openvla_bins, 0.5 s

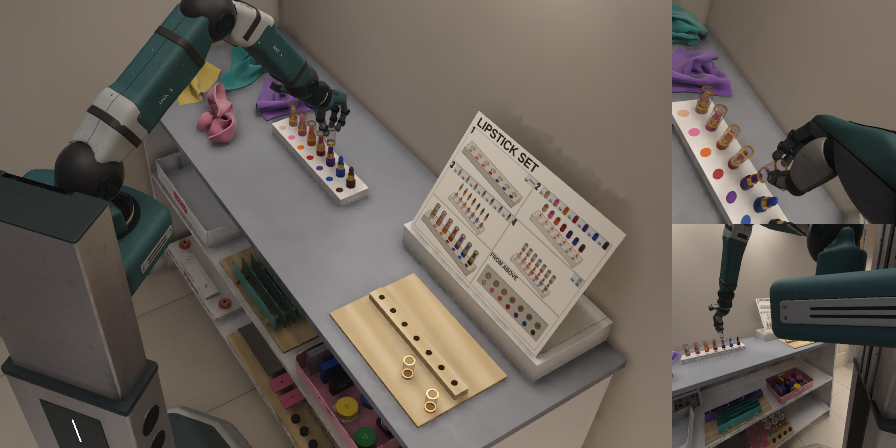R -13 -229 1999, -1 69 72, 65 -54 53, 15, tips 15 32 124, 24 61 125, 6 63 126. Base. Camera 1401, 1 -70 -71

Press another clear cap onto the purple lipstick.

127 144 144 128 128 128 1 128 128 128 128 128 128 128 128 128 128 128 128
